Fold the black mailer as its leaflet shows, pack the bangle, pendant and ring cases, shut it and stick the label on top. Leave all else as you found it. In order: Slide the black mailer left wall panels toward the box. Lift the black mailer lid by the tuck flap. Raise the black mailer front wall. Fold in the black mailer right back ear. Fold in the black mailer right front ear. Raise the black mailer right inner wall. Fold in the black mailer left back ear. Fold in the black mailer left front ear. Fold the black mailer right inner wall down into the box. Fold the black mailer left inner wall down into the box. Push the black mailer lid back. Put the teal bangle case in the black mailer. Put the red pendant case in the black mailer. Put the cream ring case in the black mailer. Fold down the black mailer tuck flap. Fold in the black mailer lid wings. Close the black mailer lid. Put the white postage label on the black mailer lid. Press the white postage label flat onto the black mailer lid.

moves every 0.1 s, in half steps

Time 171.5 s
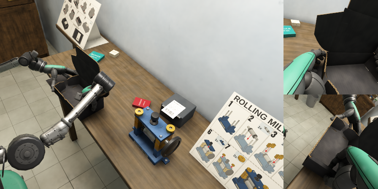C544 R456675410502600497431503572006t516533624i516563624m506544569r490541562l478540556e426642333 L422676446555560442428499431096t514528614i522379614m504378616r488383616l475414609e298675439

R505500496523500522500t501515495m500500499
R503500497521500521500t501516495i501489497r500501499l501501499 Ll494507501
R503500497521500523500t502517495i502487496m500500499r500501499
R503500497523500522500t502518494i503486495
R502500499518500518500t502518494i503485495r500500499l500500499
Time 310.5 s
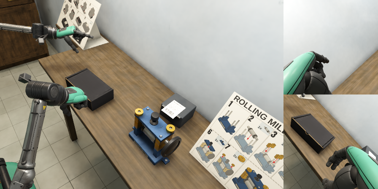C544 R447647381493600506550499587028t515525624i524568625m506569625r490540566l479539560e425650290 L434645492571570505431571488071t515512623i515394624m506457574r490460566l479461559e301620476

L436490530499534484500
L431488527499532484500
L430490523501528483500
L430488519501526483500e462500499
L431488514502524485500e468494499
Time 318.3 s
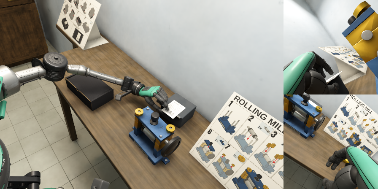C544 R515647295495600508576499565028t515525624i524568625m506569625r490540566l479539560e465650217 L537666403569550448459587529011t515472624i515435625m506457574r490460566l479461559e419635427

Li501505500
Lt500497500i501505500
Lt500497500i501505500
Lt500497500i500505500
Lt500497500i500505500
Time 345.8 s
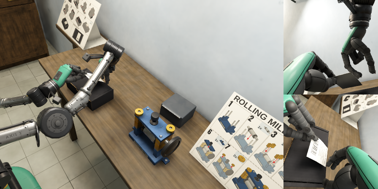C544 R469656439503599490461510591029t515525624i524568625m506569626r490540566l479539560e441633354 L446652438566545560486586451000t516459625i517449625m507455563r490457556l478458551e332684415

R461504537500496500500 L496522493497494497500
R464506532 L494520493497494497500
R473510523500498500500 L494518493
R480512516500496500500 L496518493
R483518513500496500500 L496518493
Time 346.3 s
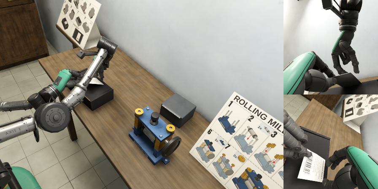C544 R462658445503599490458510590029t515525624i524568625m506569626r490540566l479539560e438633359 L444657437565545562489585449000t516459625i517449625m507455563r490457556l478458551e331686413

R486522508500494500500 L494518495
R489524503500494500500 L494516495
R492524500 L497516497
R496522499e503510491 L497512497
R498520499 L498508499
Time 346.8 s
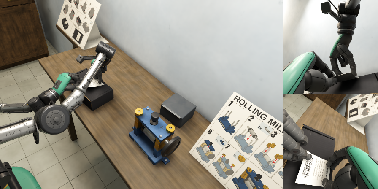C544 R460664446504599490455511589029t515525624i524568625m506569626r490540566l479539560e437636359 L443661436565545562489585449000t516459625i517449625m507455563r490457556l478458551e329687412

R499514498
R499514498i500500501
R501516498502500501500i500501501
R501516498503500503500
R503516495508500506500i500503501
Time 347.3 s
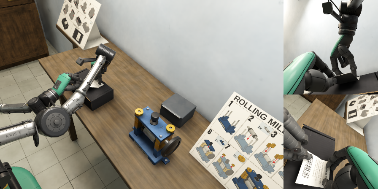C544 R459665447503600494455507589027t515525625i523566625m506567625r490540566l479539560e438638357 L443661436565545562489585449000t516459625i517449625m507455563r490457556l478458551e329687412

R505516494513500509500
R505514494512500507500i500504501m500503501
R503514495507500504500i501505501
Rm500503501
R500514500
Ri500499499m500501500
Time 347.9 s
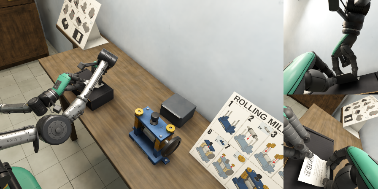C544 R459665446499600502455498589029t515526624i524570626m506569625r490540566l479539560e439642354 L443661436565545562489585449000t516459625i517449625m507455563r490457556l478458551e329687412

Lt502490496i500503498
Ri499498500 Lt501497499i500501500
L500496500t500501500i500499500
Lt500501500i500498500
Rt500498501m500500501 L502496499t500502500i500498501
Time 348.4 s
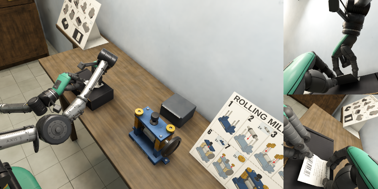C544 R459665446499600502455498589028t515526624i523569626m506569625r490540566l479539560e439642354 L443661436565545562489585449000t515462625i517449625m507455563r490457556l478458551e329687412

Li499496501
R502514499 L500498500t501504499i499491501m500500502r500501501l500501501
L498498499501500502500t500510499i498489500m500501506r500500503l500500503
L495496497t500512498m500501507r500501504l500501503e498498507
L494496495t498509498m500500505r500503505l501502506
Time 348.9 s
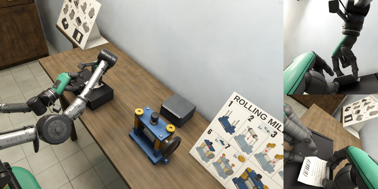C544 R459665446499600502455498589028t516525625i523568626m506569626r490540566l479539560e439642354 L443660436564545562489586450011t517473624i515438626m507456569r490458560l478459554e329686413

Rt499498500m500500499 L494498493m500499504r500503504
Rt498498500 L494502493m500500502r500502504l500500503
Rt497498500 L492500494i500500499m500500502r500500502l500500502
Ri501501500 L492500494t497498500m500500502r500500502
L491500492t497497500
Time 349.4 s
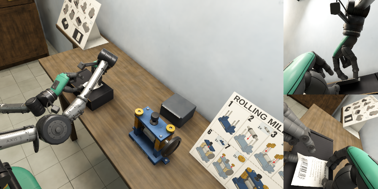C544 R459665446499600502455498589029t517525624i524568625m506569625r490540566l479539560e439642354 L442660435564545562489586450016t516477624i515437625m507456572r490461565l478461559e328687413

Rt496499501 Lt497495500r500499502l501500501
Lt500495500m499501501
Rt496498500 Lt501495500
Rt496498500 Lm500501501
Ri499500500 Lt501498501
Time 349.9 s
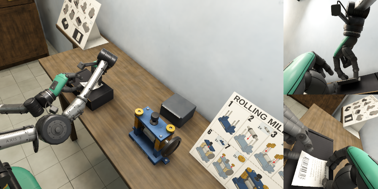C544 R459665446499600501455498589029t516525624i524569625m506569625r490540566l479539560e439642354 L441660434564545562489586449008t515470624i515437625m506457574r490460566l479461560e328687413

Rt495498500
hold
L505502503
Rt495498500
Ri500499500 L505502503
hold
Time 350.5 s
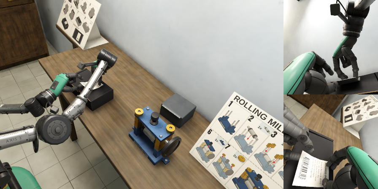C544 R459665446499600502455498589029t516525624i523569625m506569625r490540566l479539560e439642354 L441660434564545562489586449008t515469625i515437625m507457574r490460566l479461560e328687413

hold
Rt495499500
L499500498
Rt494499500 L496500495
Ri501500500 L491500492
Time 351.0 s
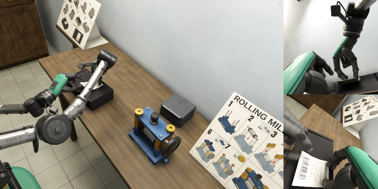C544 R459665446499600502455498589029t515525624i523568625m506569625r490540566l479539560e439642354 L441660433564545562489586449008t515469625i515437625m507457574r490460566l479461560e328687412

L489500491
R502514501493500498500 L484498490
R499514502481500491500 L479494494
R499506502478500490500 L470490503
R500488500485500492500t502500501m500500501 L458482515
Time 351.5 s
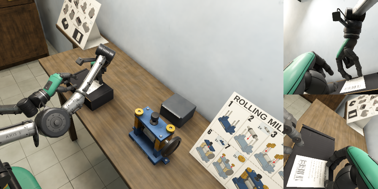C544 R459665446503600492455509589030t510524624i524568625m506569625r490540566l479539560e438638357 L435658432564545562489585449008t515469625i515437625m507457574r490460566l479461560e324688412

R495482491t504501500 L451476525
R486484481t505501500 L452470533e462500532
R477496473i499500500 L453468539e465492544
R473502473 L457466546e467490543
R477506480 L460466547e469492534
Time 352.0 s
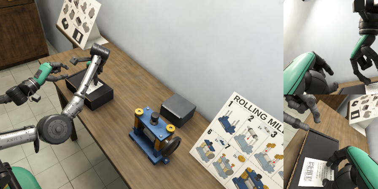C544 R454663441504599491455510589029t515525624i523569625m506569626r490540566l479539560e440641353 L423651442565545562489585449008t515469625i515437625m507457574r490460566l479461560e315688420

R488512489 L460466547
R497518497 L460466547
R500518500 L461466549
R499516498506500505500 L470474538
R503514495513500509500 L485486521
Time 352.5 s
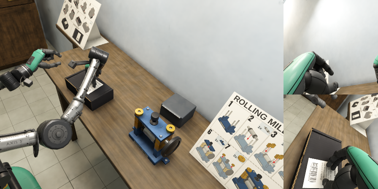C544 R453665441503600494455507589027t515525624i523567625m506567625r490540566l479539560e440644351 L414643453565545562489585449008t515469625i515437625m507457574r490460566l479461560e308686426

R504514493520500513500 L497496505
R506512492525500513500i501502501m500503501
R505504494520500511500
R502490499511500507500m500501500
R494484495i500499500
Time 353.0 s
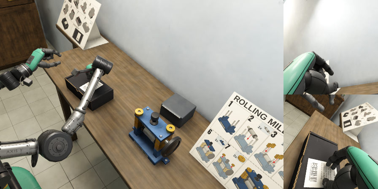C544 R454664440494599509455490589029t515525624i524569626m506569625r490540566l479539560e441651345 L414643453564545562489585449008t515469625i515437625m507457574r490460566l479461560e307686427

R483484486m500499500 L501500502
R475492474
R472498471
R479504477
R488512489
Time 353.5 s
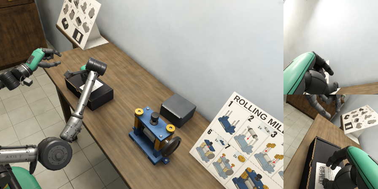C544 R448664435494599509455489589029t515525624i524568626m506569625r490540566l479539560e441654339 L414643453564545562489585449008t515469625i515437625m507457574r490460566l479461560e307686427

R498516499
R500518500
R501516502495500497500
R499512502485500492500
R497512505476500488500
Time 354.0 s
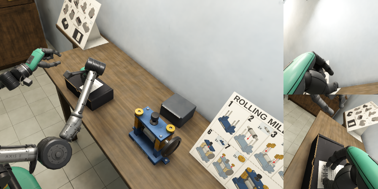C544 R448666435498600503455496589027t515526624i524568626m506569625r490540566l479539560e441654340 L414643452564545562489586449008t515469625i515437625m507457574r490460566l479461560e307686427

R496510507473500487500
R497500505476500488500
R501488502
R502482499i500502500m500502501
R502482499m500501500
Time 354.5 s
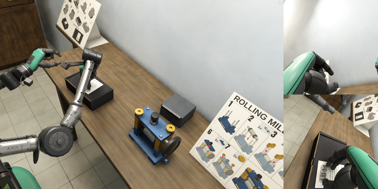C544 R448664435504599490455510589029t515525624i524569626m506569626r490540566l479539560e441648346 L415643453564545562489585449008t515469625i515437625m507457574r490460566l479461560e307686427

hold
R498498499i500499500
Ri500499500
hold
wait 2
L498500499
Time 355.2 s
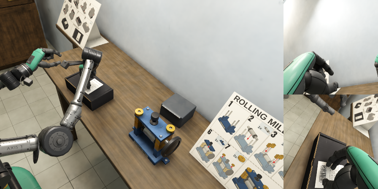C544 R448663435504599490455510589029t515525624i524568625m506569625r490540566l479539560e441647346 L414643453564545562489585449008t515469625i515437625m507457574r490460566l479461560e307686427

L498498499
L498498499
hold
hold
R499500498500488500500
R498502494500476500500
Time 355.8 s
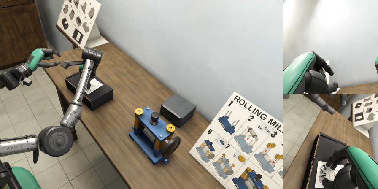C544 R448663435504599490453511588029t515525624i524568625m506569625r490540566l479539560e441647347 L414643453564545562489585449008t515469625i515437625m507457574r490460566l479461560e307686427

R500504492502470501500
R500506494502472501500
R501510496502482501500
R499516498500492500500
R499516498
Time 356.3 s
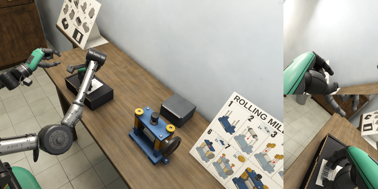C544 R448665434505600493437509577029t515525624i524568625m506569625r490540566l479539560e441647347 L414643453564545562489585449008t515469625i515437625m507457574r490460566l479461560e307686427

R500512500
Ri500501500
R501512498501500502500
R503512497509500510500
R507510494520500517500m501502501
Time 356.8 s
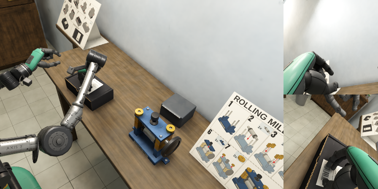C544 R448666434503600496437505577027t515525624i523567625m506567624r490540566l479539560e441648346 L414643453564545562489585449008t515469625i515437625m507457574r490460566l479461560e307686427

R505510494517502514500i501503501
R503506497506502507500
R500496500i500501500
R501484504i500499500m500499500
R510480512
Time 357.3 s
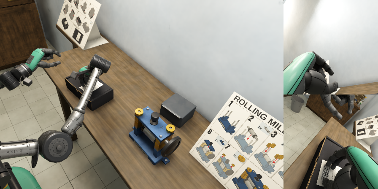C544 R448665434496600503437496578029t515525624i524569626m507569625r490540566l479539560e441651344 L414643453564545562489585449008t515469625i515437625m507457574r490460566l479461560e307686427

R519486521i500499500
R525498528
R523508529
R514514519
R504516507
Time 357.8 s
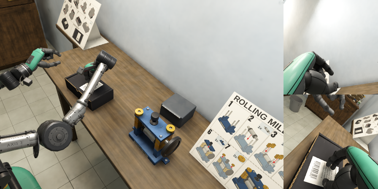C544 R453665439496600503437495578029t515525624i524568626m507568625r490540566l479539560e440645350 L414643453564545562489585449008t515469625i515437625m507457574r490460566l479461560e307686427

R500514500
R499512498
hold
R500514500498500499500
R499514502487500491500
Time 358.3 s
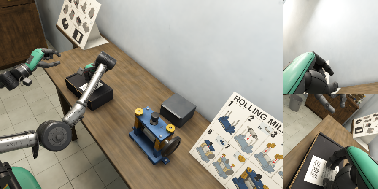C544 R453666439497600503437496578028t515525624i524568626m507568625r490540566l479539560e440646350 L414643452564545562489586449008t515469625i515437625m507457574r490460566l479461560e307686427

R497514505479500485500
R497512503481500487500
R500510500m500502501
R503500497
R503488497i500503500m499503501
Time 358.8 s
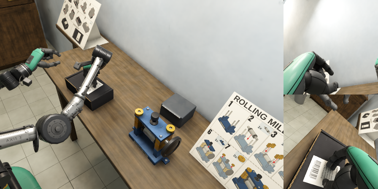C544 R453665440505600493437509578028t515525624i524568625m507567625r490540566l479539560e439642354 L414643453564545562489585449008t515469625i515437625m507457574r490460566l479461560e307686427

R502486499i500502500m499503501
Ri500501500m500501500
Ri500499500
Ri500499500m500499500
Rm500499500
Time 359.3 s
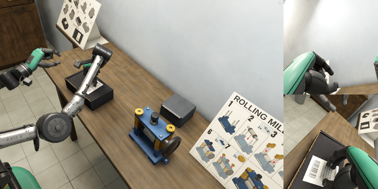C544 R453664440505600492438509578029t515525624i524569625m506569625r490540566l479539560e439641354 L414643453564545562489585449008t515469625i515437625m507457574r490460566l479461560e307686427

R503484489500502500500t500494500i500506500m500505500e511494486 L489490514t500506500i500494501
R506454471500508500500t500489500i500512500m500511500 L470472540t500512500i500489501e476484530
R510438451500516500500t500484500i500516500m500516500 L452454562t500516500i500484500e461476543
R509444441500524500500t500482500i500517500m500518500 L445448569t500518500i500483500e455472545
R509458433498532501500t500482500i500517500m500518500 L456460555t500518500i500482500
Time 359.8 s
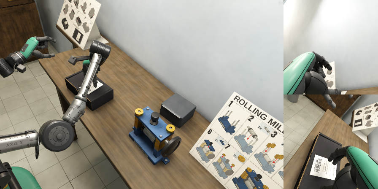C544 R455653430504600492448509585067t515506625i524588625m506588626r490540566l479539560e444640347 L405634465565545562489585449036t515488625i515418626m507457574r490460566l479461560e301682434

R510462430498536501500t500482500i500518500m500518500 L479478527t500518500i500482500
R510466428498536501500t500484499m500515500 Lt500518499i500484499
R510466428498536501500i500507499 Lt500516498i500486498
R508466429498536501500i500503499 L500500500i500491498
R508466429498538501500
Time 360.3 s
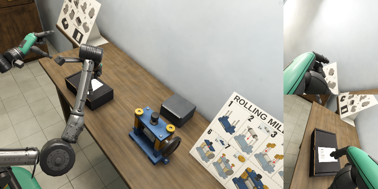C544 R457644412501600490477510597096t515488623i524604625m506606626r490540566l479539560e448643331 L404633467564545562489585449071t515512623i515395624m507457574r490460566l479461560e299681436

R508466429498538501500e514492435
R510464428498536501500e516478428
R508472443498528501500e512478442
R503486470
R500496494498504501500
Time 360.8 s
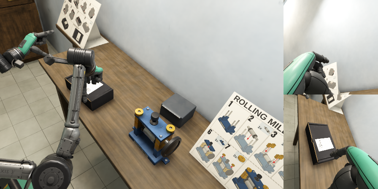C544 R458638399499599490500510599096t515488623i524604625m506606626r490540566l479539560e451640316 L404633467564545562489586449072t515512623i515394624m507457574r490460566l479461560e299681436

R499500502
hold
hold
hold
hold
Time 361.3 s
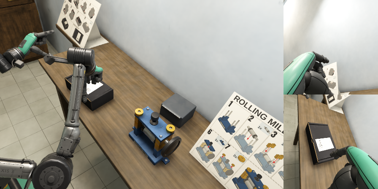C544 R458638399499599489500511599096t515488623i524604625m506606626r490540566l479539560e451640317 L404633467564545562489585449072t515512623i515394624m507457574r490460566l479461560e299681436

hold
hold
hold
hold
hold
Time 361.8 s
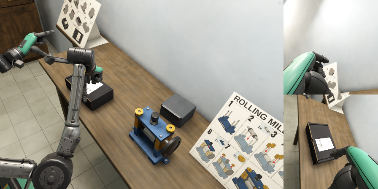C544 R458638399499599489500511599096t515488623i524604625m506606626r490540566l479539560e451640317 L404633467564545562489585449072t515512623i515394624m507457574r490460566l479461560e299681436

done
